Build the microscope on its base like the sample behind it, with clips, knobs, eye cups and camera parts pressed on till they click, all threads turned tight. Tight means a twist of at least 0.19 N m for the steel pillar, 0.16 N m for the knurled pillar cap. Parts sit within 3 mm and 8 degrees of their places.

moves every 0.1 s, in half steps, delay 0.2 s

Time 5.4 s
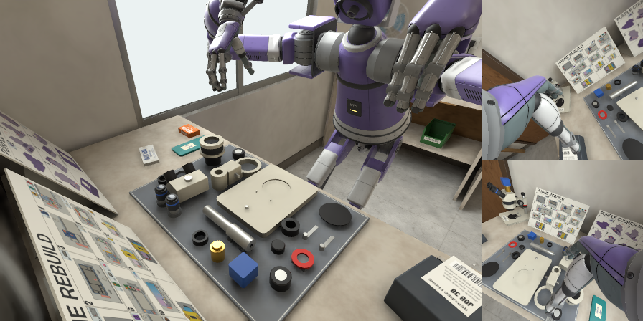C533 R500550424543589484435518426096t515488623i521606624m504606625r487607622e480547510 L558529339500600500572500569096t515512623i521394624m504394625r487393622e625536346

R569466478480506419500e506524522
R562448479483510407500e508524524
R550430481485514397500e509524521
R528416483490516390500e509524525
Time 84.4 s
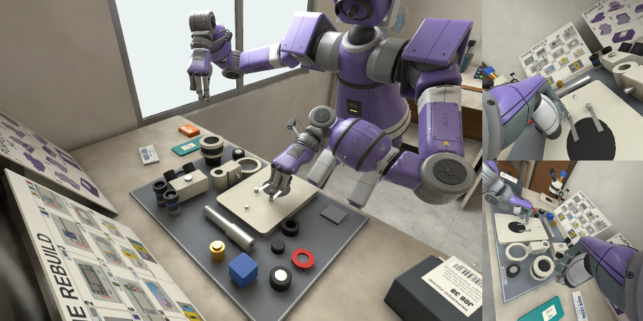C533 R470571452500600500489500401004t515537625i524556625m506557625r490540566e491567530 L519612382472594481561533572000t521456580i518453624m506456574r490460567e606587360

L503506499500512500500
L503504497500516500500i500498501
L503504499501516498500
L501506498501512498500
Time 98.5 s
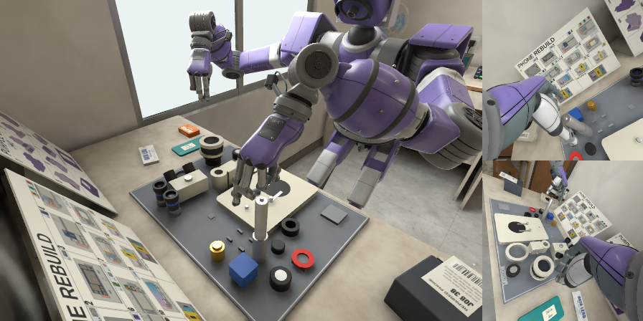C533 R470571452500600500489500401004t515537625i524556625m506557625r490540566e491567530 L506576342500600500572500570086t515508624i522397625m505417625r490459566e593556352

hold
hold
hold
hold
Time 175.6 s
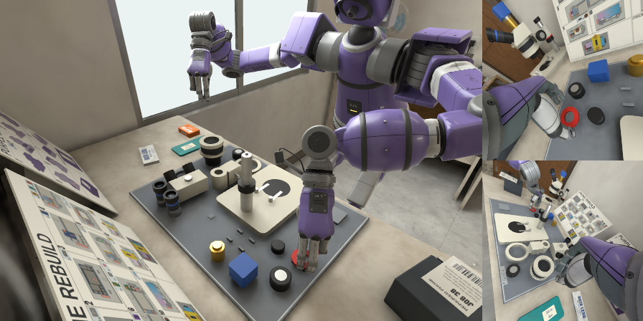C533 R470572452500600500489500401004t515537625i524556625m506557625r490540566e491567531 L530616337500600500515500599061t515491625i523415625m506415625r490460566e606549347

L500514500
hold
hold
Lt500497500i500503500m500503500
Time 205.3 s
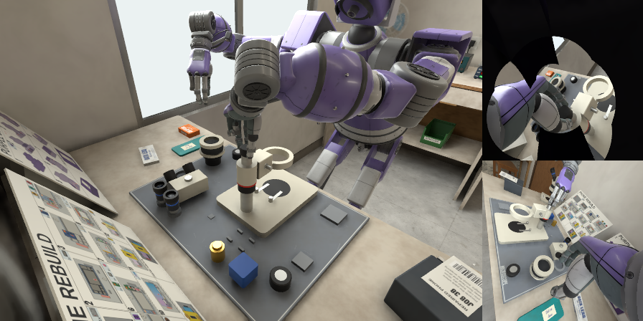C533 R470572452499600501490501401054t515513625i523582625m506581625r490540566e493552539 L501573374500600501516501401026t517475624i524433625m506434625r490457556e570539366

L501500498498410499500t500501500i500497500m500497500
L501498498500396500500t500503500i500496500m500496500e597502439
L500498500499392502500i500496500m500496500r500500501
L499498502499398502500t499501500r500502505e573472469
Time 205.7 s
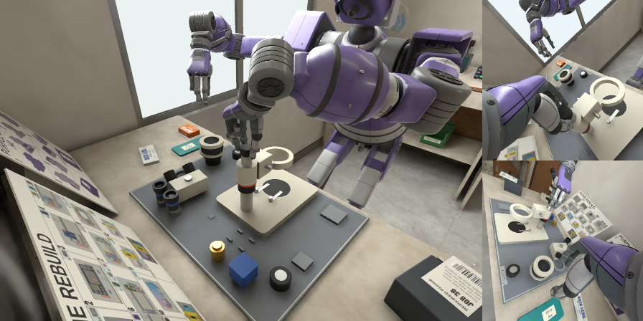C533 R470572451500600501490501401054t515513625i523582625m506581625r490540566e493551539 L501574374501600499566498425032t517477624i524430625m506431625r490457556e585541355

L500500500501402503500r500503506
L500500500501402503500t499500500m500499500r500502507
L500498500502402501500r500501505
L499498502502402501500r500500504e481482510
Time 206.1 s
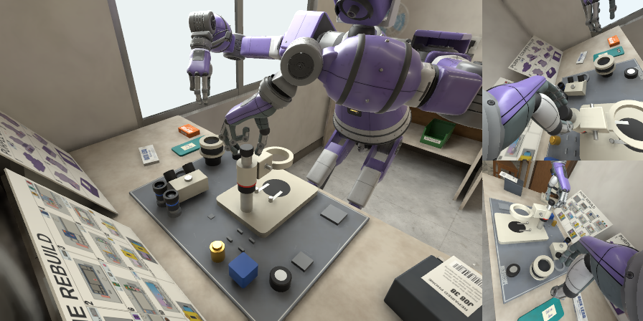C533 R470572452500600501490501401054t515513625i523582625m506581625r490540566e493552539 L501574374501600499600499491036t516479624i524428625m506428625r490460562e596534351

L499500502500396500500
L498500499499392502500
L498498499500390500500t499496500i499504500m500504500e432472542
L500500500500388500500t499495500i499505500
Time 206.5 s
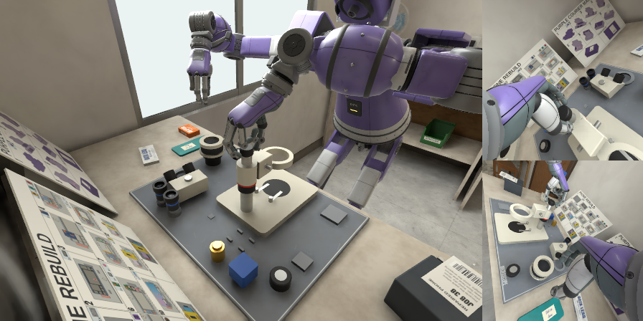C533 R470572451500600501490501401054t515513625i523582625m506581625r490540566e493551539 L501574374500600501579499562036t516479624i524428625m506428625r490460566e588530355

L499498502498392499500i500505500m500504500
L499502502499404497500t500499500i500501500m500499500e428482562
L499502502501440498500t501493498i500502499m500502499r500500499e459460548
L502498501500504500500t502486496i499505498m500506498r500500497e505462509
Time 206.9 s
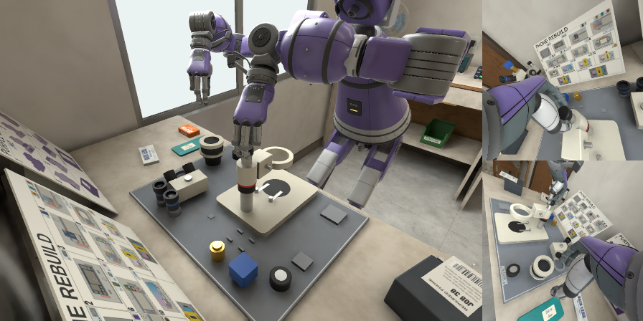C533 R470572452500600501490501401054t515513625i523582625m506581625r490540566e493551539 L501574374500600501514499599029t514476624i524432625m506431625r490460566e573526367

L503498499500562500500t503480494i499508498m500509497e545482468
L501498498500594500500t502482495i499508498r500500497
L501498498500606500500t500481495i499510498m500509498r500500497
L501498498500608500500i499509498
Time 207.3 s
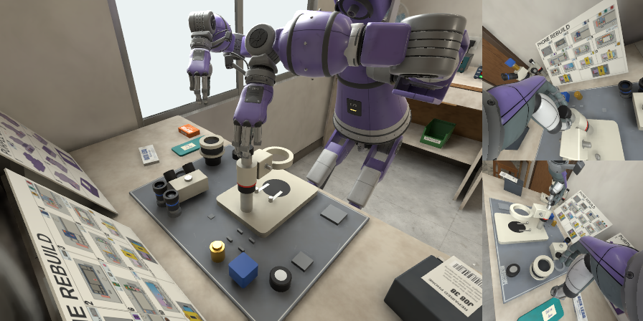C533 R470572452500600501490501401054t515513625i523582625m506581625r490540566e493551539 L501574374500600501544500590024t516473624i523434625m506433624r490460563e580521363

L501498498500610500500m500508497r500500497
L500498500500608500500
L498500499502604501500r500499497
L499498497502598501500t499482494
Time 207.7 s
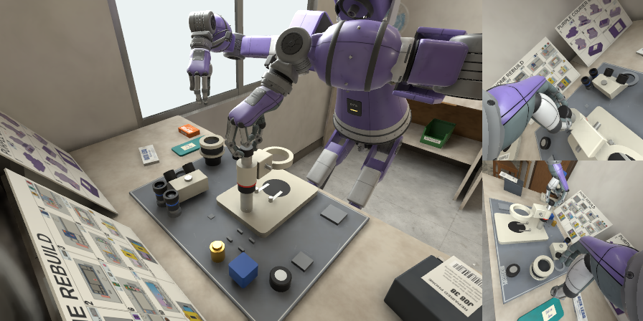C533 R470572451500600501490501401054t515513625i523582625m506581625r490540566e493551540 L501574374501600500595499530024t516473624i524434625m506433625r490460559e594528353

L499498497502598501500
L496498499502596501500i499508498r500499499
L496498499502600501500
L498498499502604501500
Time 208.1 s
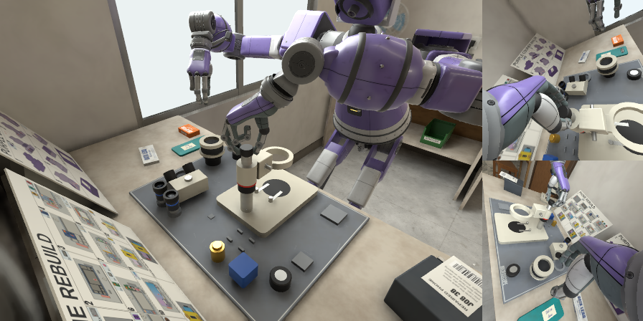C533 R470572452499600501490501401054t515513625i523582625m506581625r490540566e493551540 L501574374501600499591499459024t516473624i524434625m506433625r490459557e593537352

L498498499502608501500r500499499
L498498499500604500500t499491498i499504499m500504499
L497498501500590500500t500501500i500501500m500501500r500501500
L497498501500542500500i500499500m500499500r500501501
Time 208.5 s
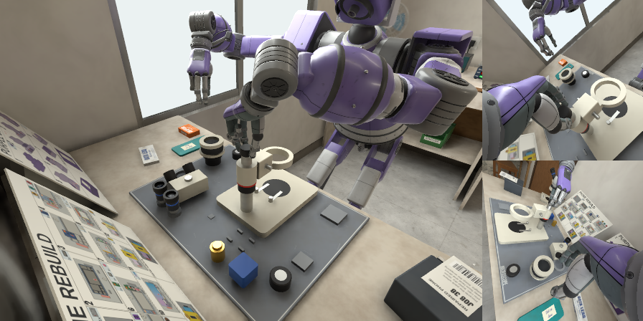C533 R470572452499600501490501401054t515513625i523582625m506581625r490540566e493551539 L501574374500600499536499407024t516473624i524433625m506433625r490457556e576541361

L497498501500476500500t499502500i500499500m500498500
L500500500500426500500t499501500i500498500m500497500e577512440
L502500501500400500500t499502500i500497500m500496500
L502500501502394501500t500503500i500497500m500498500
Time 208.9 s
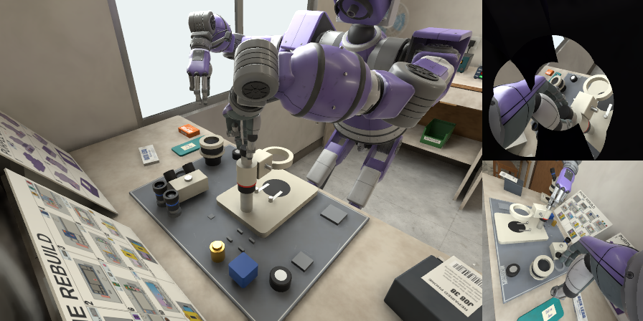C533 R470572451500600501490501401054t515513625i523582625m506581625r490540566e493551539 L500574374500600499542499409030t516476624i524431625m507431625r490458557e578541360

L501500503502398501500r500500502
L501500503502400501500t500501500i500498500m500499500r500501505e556468477
L500500500502404501500r500501505
L500500500502404501500t499500500r500501506
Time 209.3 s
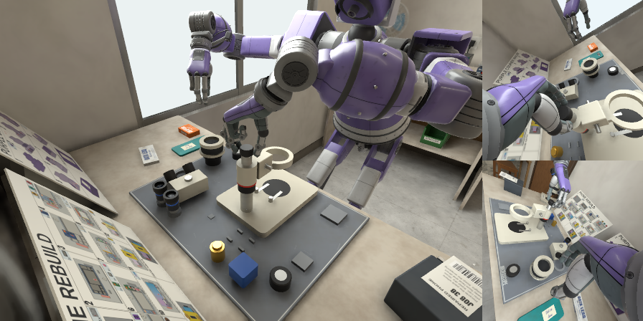C533 R470572452500600501490501401054t515513625i523582625m506581625r490540566e493551540 L501574374501600499594499466035t516478624i524428625m507429625r490459559e594538351

L499500502500398500500e487484506
L499498502500392500500r500500503
L497498501499390502500
L498498499499390502500t500497500i499504500m500503500r500500501e430472541
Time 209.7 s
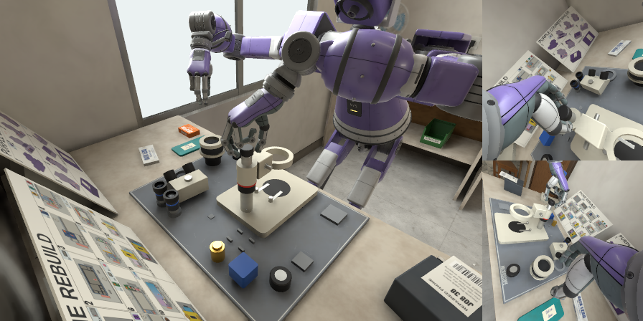C533 R470572452500600501490501401054t515513625i523582625m506581625r490540566e493552539 L501574374501600501591499541036t515479624i524428625m507428625r490460565e592533353

L498500499500388500500t500495500i499505500m500504500
L500500500501392498500i500505500m500504500e421482557
L502502501499402497500t501500500i500501500m500499500e431474561
L500500500499422497500t501495499i500502499m500501499r500500499e444462560
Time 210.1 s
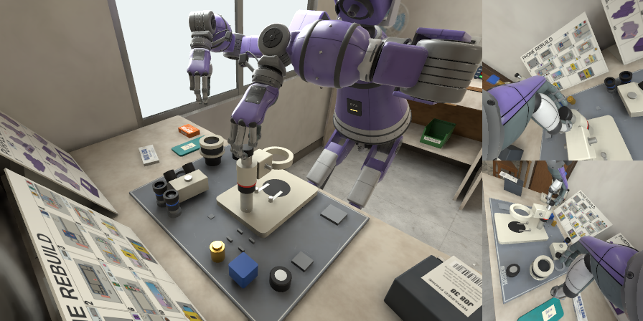C533 R470572452500600501490501401054t515513625i523582625m506581625r490540566e493551539 L501574374499600501533499594029t515476624i523432625m507431625r490460566e577528363

L499498502498454499500t501487497i499505498m499505498r500500497
L500498500500484500500t502479494i499509497m499509497
L503500499t502481495r500500497
Li499509498m500510497r500500497
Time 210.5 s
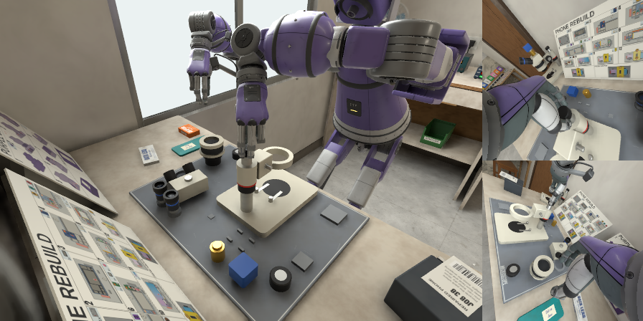C533 R470572452500600501490501401054t515513625i523582625m506581625r490540566e493552539 L500574374500600500496500600025t515473624i524434625m506432624r490460563e570523371

L503498499500508500500t502481494
L501500498500538500500r500500497e526492478
L501500498500568500500t501481494
L503500499500592500500r500499497
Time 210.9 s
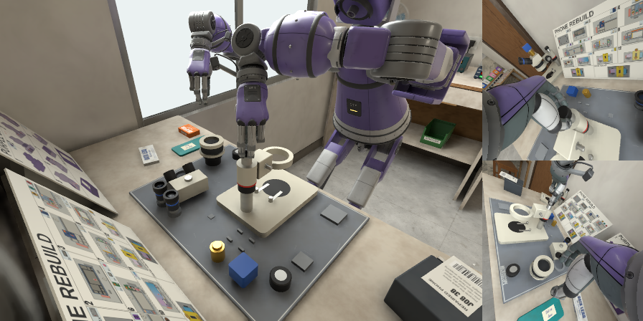C533 R470572452500600501490501401054t515513625i523582625m506581625r490540566e493552539 L501574374500600501508500600024t516473624i524434625m506433624r490460560e572523368

L500500500500606500500e579506443
L501500498500612500500
L501500498500610500500t499481494m500508497r500499499
L501500498502608501500
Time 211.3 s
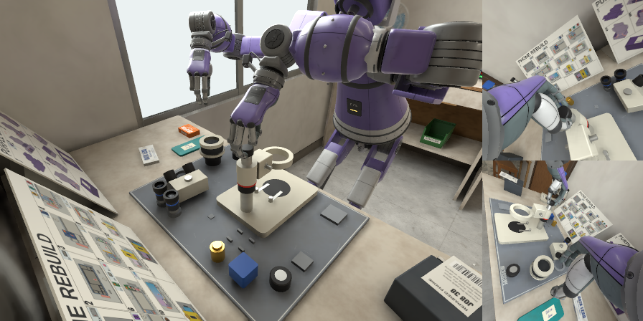C533 R470572452500600501490501401054t515513625i523582625m506581625r490540566e493551539 L501574374501600500573499568024t517473624i524434625m506433624r490459557e587524357

L501500498502604501500e542530476
L499500497502600501500r500499499
L499498497499600502500
L498498499501598503500
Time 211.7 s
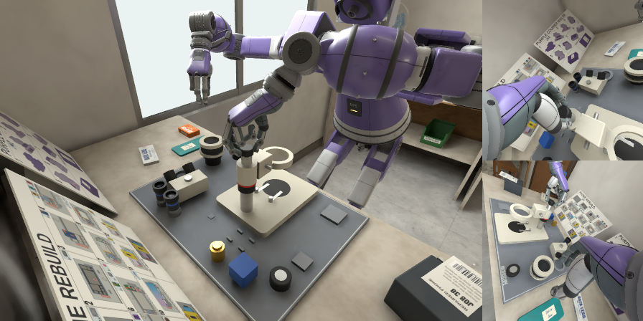C533 R470572452500600501490501401054t515513625i523582625m506581625r490540566e493552539 L501574374502600500600498498024t516473624i524434625m506433624r490458556e596531352

L496498499502602501500e455554515
L496498499502602501500
L496500499502606501500
L498500499502608501500t499489498i499505499m500505499
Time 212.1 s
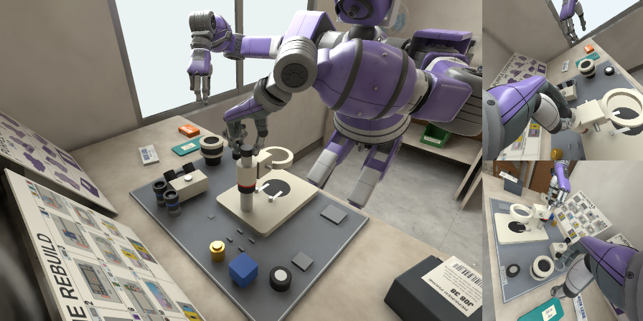C533 R470571451499600501490501401054t515513625i523582625m506581625r490540566e493551539 L501574374501600499573499431024t516473624i524434625m506433624r490457556e587541354

L497498501502594501500t500499500i500501500m500501500
L497498501500556500500t500501500i500499500m500499500
L497500501499488502500t499501500m500498500
L500500500499434502500t499501500i500498500m500497500e570508442
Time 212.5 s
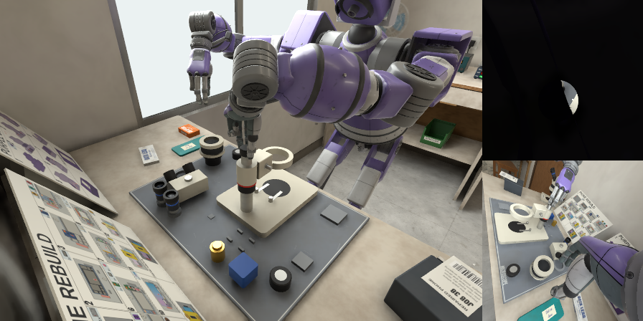C533 R470572452500600501490501401054t515513625i523582625m506581625r490540566e493551539 L501574374501600500518500402027t518475624i524433625m507432625r490457556e570540366

L503500499500406500500t499501500i500498500m500497500
L502500501500396500500t500502500i500497500
L499500502502394501500
L499498502501398503500r500501502e557472475
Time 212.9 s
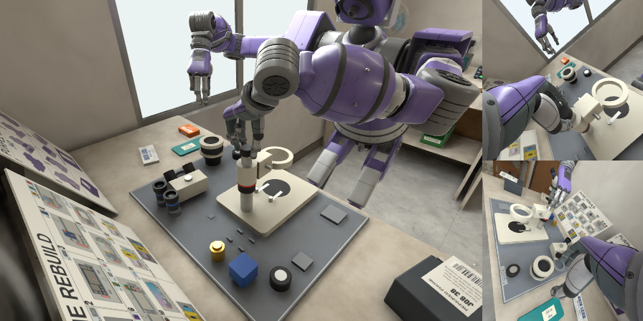C533 R470572451500600501490501401054t515513625i523582625m506581625r490540566e493552539 L501574374501600498572498430032t517477624i524430625m507429625r490457556e587541354

L499498502501400503500t499501500m500499500r500501505
L499500502501402503500t499501500i500499500r500501505
L499500502502400501500r500501506e492480503
L500500500502396501500t499501500r500501505
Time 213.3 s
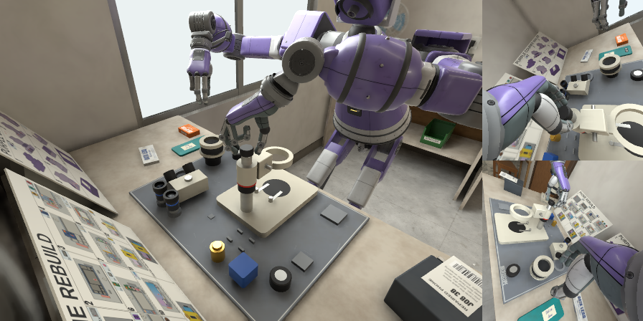C533 R470572452500600501490501401054t515513625i523582625m506581625r490540566e493552539 L501574374501600499600499497035t516478624i524429625m507428625r490458560e596534351

L498498499500390500500r500501504
L498498499500388500500t499498500i500502500m500501500
L498500499500390500500t500495500i500505500m500504500e426478546
L500500500498390499500t500495500r500500501
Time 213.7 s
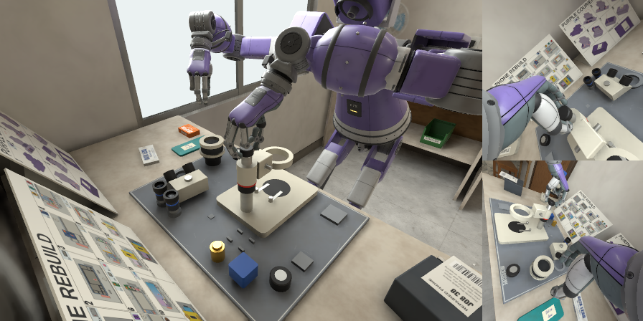C533 R470571452499600501490501401054t515513625i523582625m506581625r490540566e493552539 L501574374500600501572499569035t515478624i524428625m507428625r490459565e586530356

L499500502499398497500t500496500i500504500m500504500e426476561
L499502502501412498500i499501500m500499500e441458563
L500498500498472499500t501491498i499503499m500502499r500500498
L502498501498538499500t502483495i499507498m499507497r500500497e528480483
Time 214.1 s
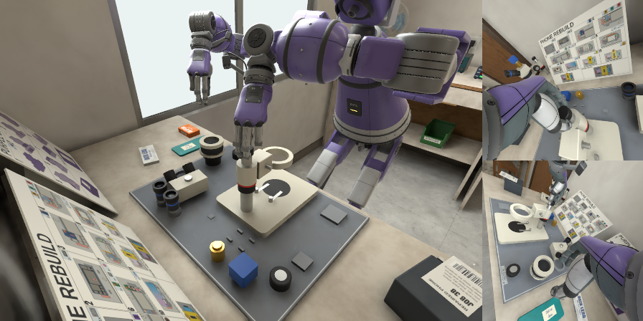C533 R470572452500600501490501401054t515513625i523582625m506581625r490540566e493552539 L501574374500600501506499600028t514475625i524433625m507431625r490459566e572524368

L503500499501582498500t502485496r500500497
L501500498501602498500t500486496r500500497
L501500498502608501500t499484495i499508498m500507498r500500497
L501498498502610501500t499482494m500508497r500500497
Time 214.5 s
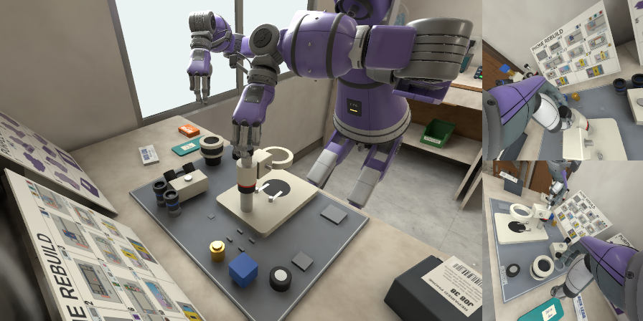C533 R470572452500600501490501401054t515513625i523582625m506581625r490540566e493552539 L501574374501600500553499585024t517473624i524434625m506432624r490459563e581523361

L501498498500610500500r500500497
L501498498499606502500r500499497
L499498497502602501500t498482495
L499498497502598501500e506536491
